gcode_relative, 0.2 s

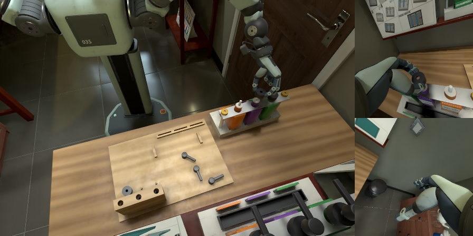R 475 -329 1239, 1 1 -100, 96 -29 0, 81, tips 13 -10 103, 18 89 104, 3 90 105, -11 90 102. L 383 582 991, 39 -26 -88, -60 -80 -3, 28, tips 13 -18 104, 20 -59 105, 6 -58 105, -9 -36 47. Base. Camera 812 277 1536, -54 1 -84, 7 100 -3

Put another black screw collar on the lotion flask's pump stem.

T1 G91 G1 X-0.3 Y0.0 Z0.1
T2 G91 G1 X-0.6 Y-0.7 Z-13.5 A0.0 B0.0 C0.0 S12.5
